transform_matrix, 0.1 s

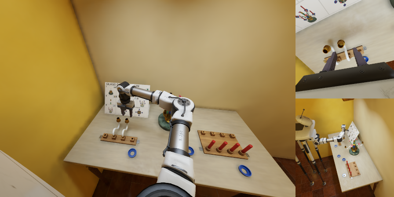R 660 360 942, -7 -1 -100, 10 -100 0, 50. Base. Camera 250 32 1486, 73 29 -62, 37 -93 0
matrix: 0.993 0.099 -0.068 0.660 0.099 -0.995 -0.006 0.360 -0.068 -0.001 -0.998 0.942; gripper: 0.050
base: 0.000 0.000 0.000

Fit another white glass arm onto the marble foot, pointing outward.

matrix: 0.974 0.219 -0.059 0.660 0.219 -0.976 -0.010 0.374 -0.060 -0.003 -0.998 0.924
